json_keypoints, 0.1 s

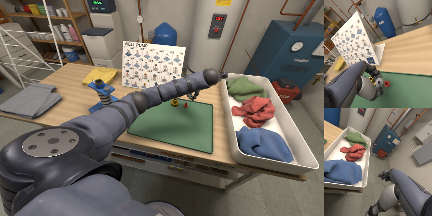R 516 -325 273, 0 0 -100, 100 0 0, 96, tips 15 -12 123, 21 106 124, 4 106 125, -13 107 122, -28 104 102. L 649 229 100, 1 0 -100, -52 -86 0, 21, tips 15 -28 124, 24 -64 126, 6 -64 125, -9 -41 58, -21 -41 52. Base. Head 36 47. Camera 115 46 585, 55 40 -73, 59 -81 0
{"right": {"points": [516.7, -325.7, 393.4, 458.5, -325.5, 273.5, 574.5, -325.4, 273.3], "thumb": [14.9, -12.0, 123.1], "index": [21.1, 105.6, 124.2], "middle": [3.9, 106.3, 125.3], "ring": [-12.5, 106.7, 121.6], "little": [-28.2, 104.3, 102.2]}, "left": {"points": [648.3, 229.2, 220.5, 638.6, 211.8, 100.4, 659.7, 246.5, 100.6], "thumb": [14.7, -28.5, 124.1], "index": [23.8, -64.3, 125.5], "middle": [5.6, -63.9, 125.3], "ring": [-9.4, -41.2, 57.5], "little": [-21.3, -40.8, 52.5]}, "base": [0.0, 0.0, 0.000], "head": [0.627, 0.822]}

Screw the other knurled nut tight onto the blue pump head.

{"right": {"points": [516.2, -324.9, 393.9, 458.1, -324.8, 274.0, 574.1, -324.7, 273.8]}, "left": {"points": [622.4, 268.4, 246.3, 615.3, 257.5, 126.4, 628.2, 279.7, 126.3], "thumb": [15.8, -42.2, 120.2], "index": [22.7, -56.8, 123.5], "middle": [5.5, -57.8, 123.1], "ring": [-10.4, -42.2, 56.5], "little": [-21.1, -41.0, 51.8]}, "head": [0.626, 0.822]}
